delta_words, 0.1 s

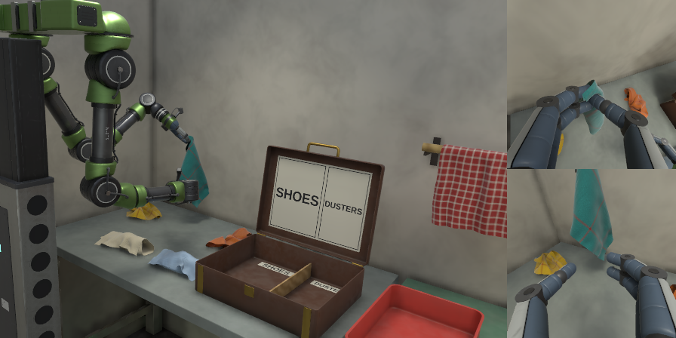R -277 526 1796, 4 27 96, 100 0 -4, 44, tips 0 -31 146, 12 30 147, -12 30 147. L -284 344 1980, 62 70 36, 50 0 -87, 0, tips 0 5 143, 12 -8 146, -12 -4 144. Base. Camera 1532, 1 23 97, 100 -5 0

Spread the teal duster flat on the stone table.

R left 1 down 3 away 1 ccw 1 close 1t500500500i500500500m500500500 L left 3 up 7 near 5 ccw 7t500494498i500507497m500503499 B500500500
